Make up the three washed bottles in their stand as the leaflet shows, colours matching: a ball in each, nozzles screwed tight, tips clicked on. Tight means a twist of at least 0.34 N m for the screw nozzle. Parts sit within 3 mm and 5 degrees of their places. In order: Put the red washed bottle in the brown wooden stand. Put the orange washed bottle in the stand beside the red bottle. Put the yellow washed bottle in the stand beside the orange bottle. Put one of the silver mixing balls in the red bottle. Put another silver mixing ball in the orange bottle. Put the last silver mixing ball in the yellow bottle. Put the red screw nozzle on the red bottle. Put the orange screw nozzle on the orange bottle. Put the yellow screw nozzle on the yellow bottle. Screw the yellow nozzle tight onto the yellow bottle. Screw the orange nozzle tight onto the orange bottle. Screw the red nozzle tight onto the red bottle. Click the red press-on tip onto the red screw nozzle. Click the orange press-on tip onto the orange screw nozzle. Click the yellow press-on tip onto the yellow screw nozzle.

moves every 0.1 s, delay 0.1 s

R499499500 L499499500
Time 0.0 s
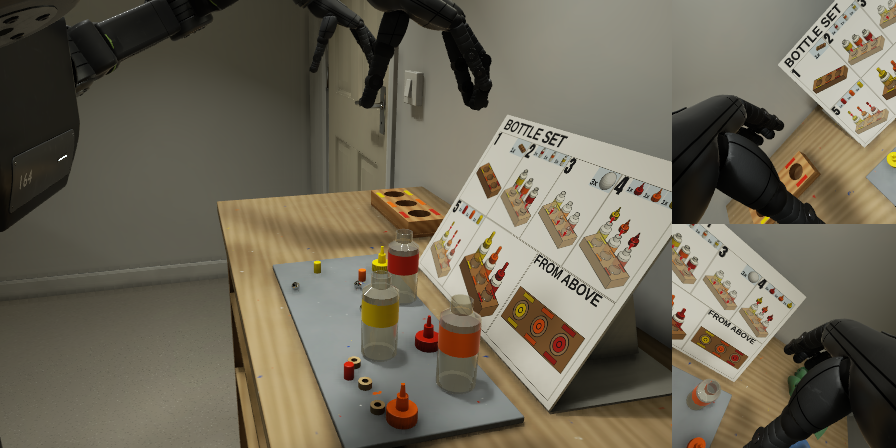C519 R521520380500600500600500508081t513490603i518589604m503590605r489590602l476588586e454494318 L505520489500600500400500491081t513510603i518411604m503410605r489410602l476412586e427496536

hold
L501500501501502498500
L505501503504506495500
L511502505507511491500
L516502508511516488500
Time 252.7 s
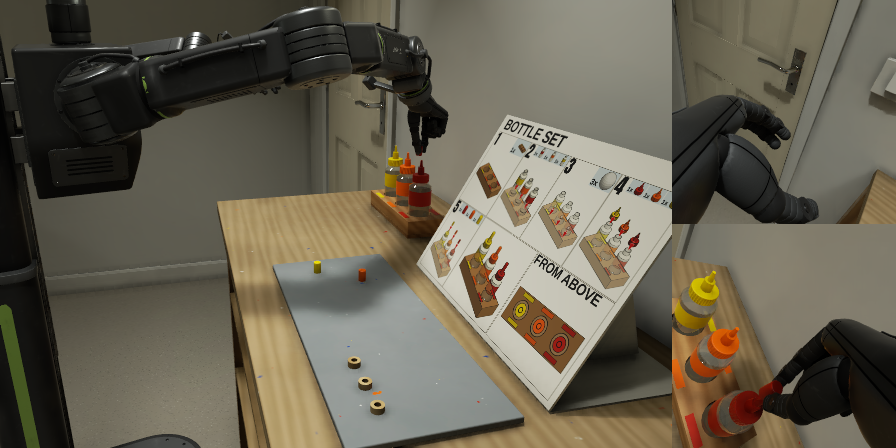C519 R544562527500600500566500575001t513529605i513548606m506537557r492535550l482534545e493511444 L459542621575561474467500406057t512495604i520426605m505426605r492466555l482467550e344529616

R503500495502500497500
R504502494502500497500
R503503495
R501503497
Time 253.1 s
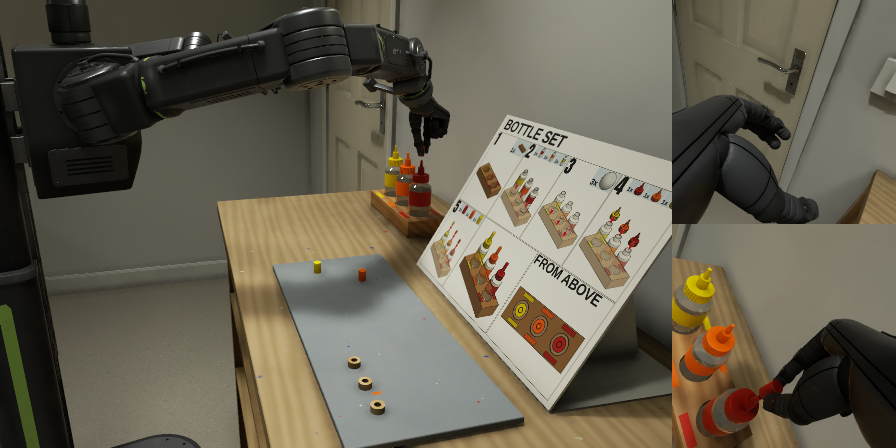C519 R546562526502600501566497575001t513529605i513548606m506537557r492535550l482534545e493512442 L459542621575561474467500406057t512495604i520426605m505426605r492466555l482467550e344529616

R500503498
R499504499
R499504499
R499506499
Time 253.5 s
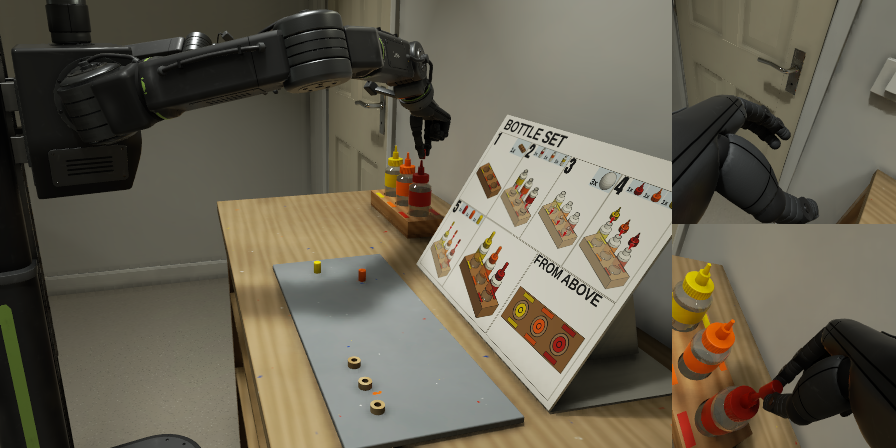C519 R546563526503600501566497575001t513529605i513548606m506537557r492535550l482534545e493512442 L459542621575561474467500406057t512495604i520426605m505426605r492466555l482467550e344529616

R499510499
R499511499
R499508499
hold
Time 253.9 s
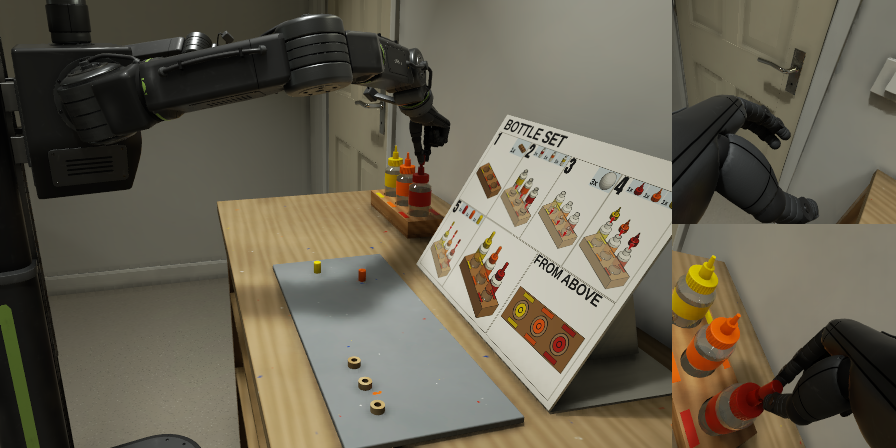C519 R546567526503600501566497575001t513529605i513548606m506537557r492535550l482534545e493514442 L459542621575561474467500406057t512495604i520426605m505426605r492466555l482467550e344529616

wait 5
R499499498
hold
hold
hold
Rt500503499i500497499
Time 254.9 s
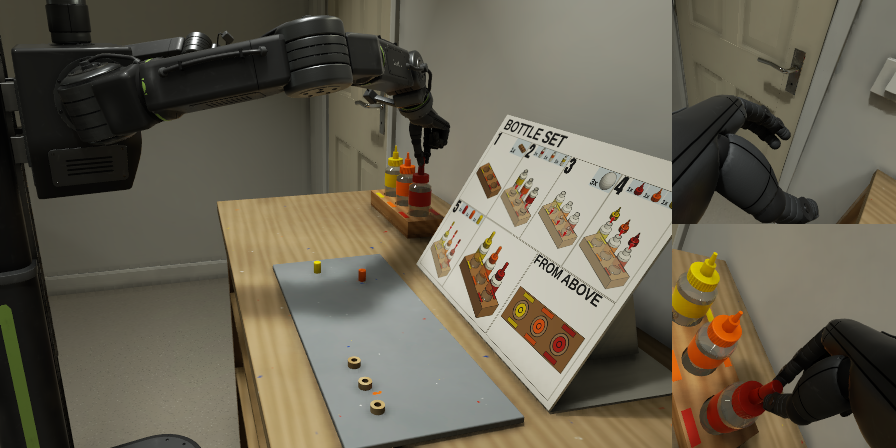C519 R546567525503600501566497575001t513529605i513548606m506537557r492535550l482534545e493514442 L459542621575561474467500406057t512495604i520426605m505426605r492466555l482467550e344529616

Rt499500500i500499500
Rt500499500i500501500
R499500498500499499500t500498500i500501500
Rt501498500i500502500
R499500498500499500500t501497500i500503500
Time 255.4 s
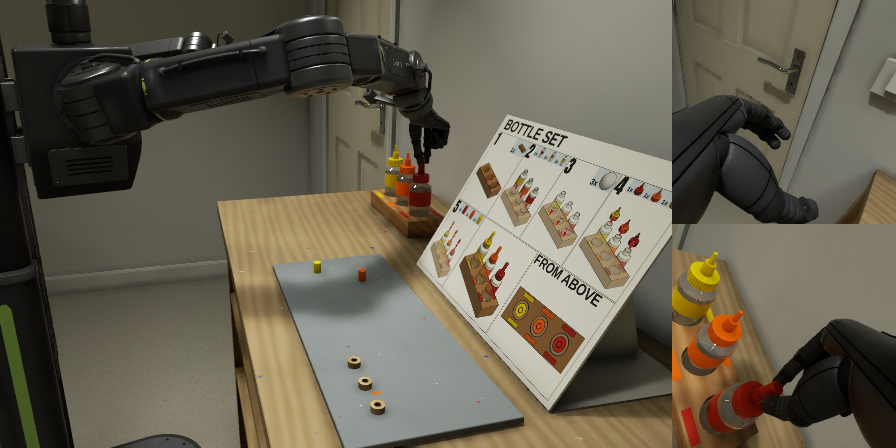C519 R546567525503600501565497576004t512527605i513550606m506537557r492535550l482534545e493514441 L459542621575561474467500406057t512495604i520426605m505426605r492466555l482467550e344529616

Rt500493499i499508499m500500502r500500502l500500501
R500499499500499500500m500499503r500499504l500499502
Rt500497499m500499503l501498503
Rt500499500i500502500m499499503r500499503
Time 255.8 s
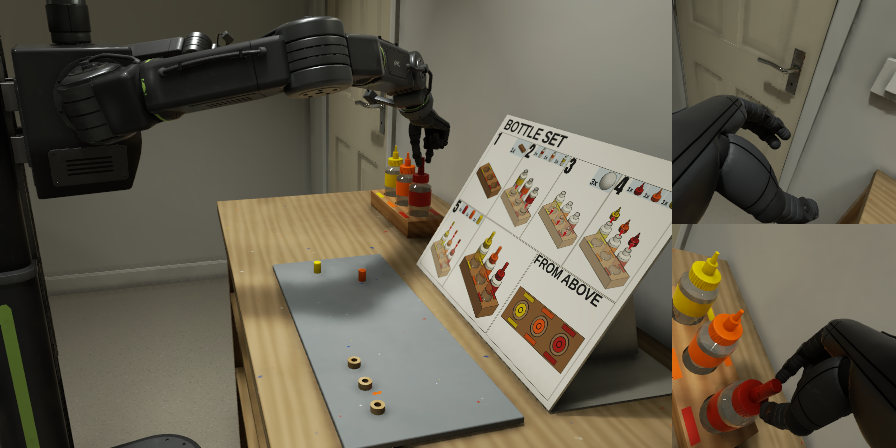C519 R546567525503600501564497576013t512521604i512557605m506536560r492534553l482533547e493514441 L459542621575561474467500406057t512495604i520426605m505426605r492466555l482467550e344529616

Rm499500502l500500501
Rl500500501
Rm500501501r500500501
Rl500500501
hold
Rl500501501
R498500500500500501500
R497500502499500503500
R496501502
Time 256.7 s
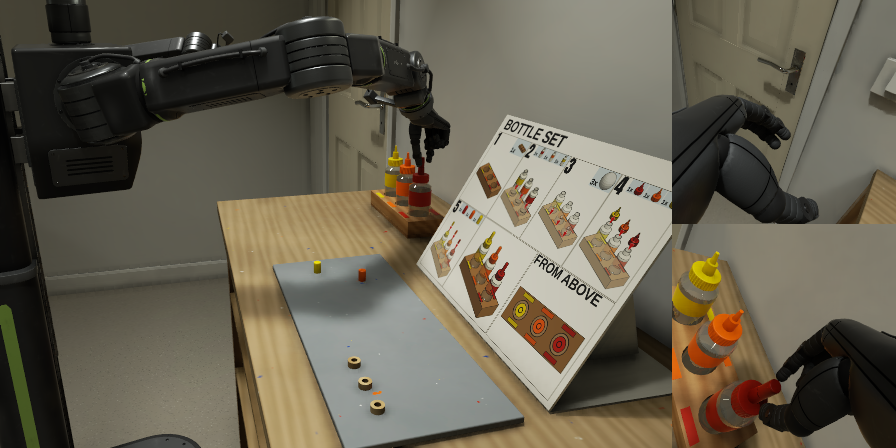C519 R546567525503600501564497576014t512521604i513558606m505537562r492534555l482533550e493514442 L459542621575561474467500406057t512495604i520426605m505426605r492466555l482467550e344529616

hold
R498500501500499501500
hold
R499499499
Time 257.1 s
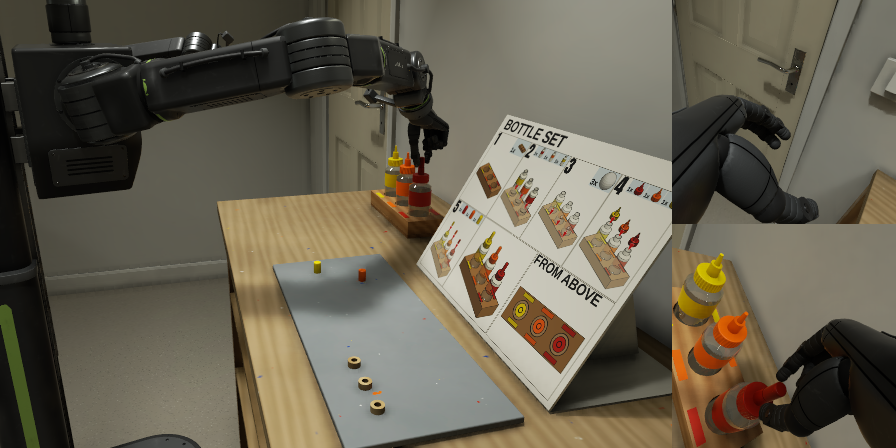C519 R545567526500600500564500577014t512521604i513558606m505537562r492534555l482533550e493515443 L459542621575561474467500406057t512495604i520426605m505426605r492466555l482467550e344529616

hold
hold
Rt500505500i500494500
hold
R500499498i500493500
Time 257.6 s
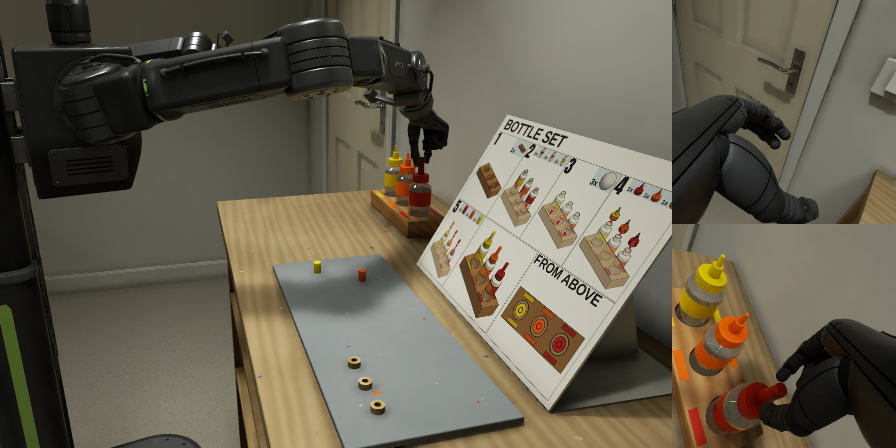C519 R545567526500600500564500577010t513523604i513555606m505537562r492534555l482533550e493515443 L459542621575561474467500406057t512495604i520426605m505426605r492466555l482467550e344529616

Rt500504500i501493500
Rt500504500i501493500
Rt500504500i501493499
Rt500503499i501494498
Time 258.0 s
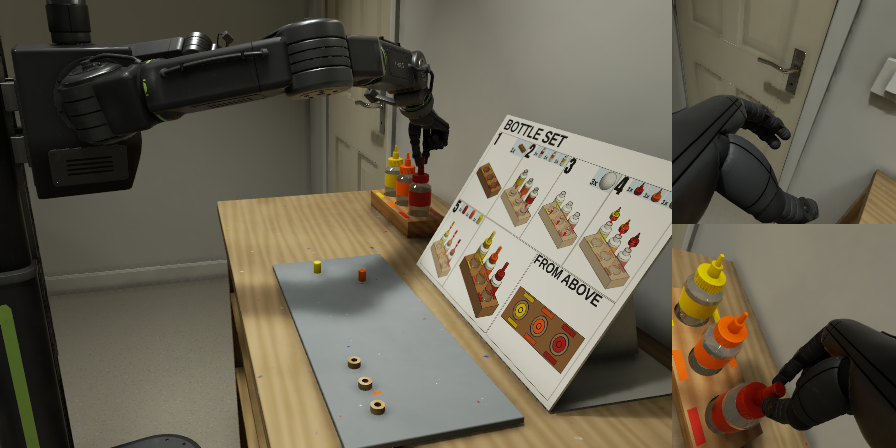C519 R545567526500600500564500577004t513526605i513548606m505537562r492534555l482533550e493515443 L459542621575561474467500406057t512495604i520426605m505426605r492466555l482467550e344529616

Rt501511496i502488495m500500498r500500498l500500498
Rt502518493i503483492m500500497
Rt502516494i503486494r500500497l501500498
Rt501509497i500492497m500500497l501500498
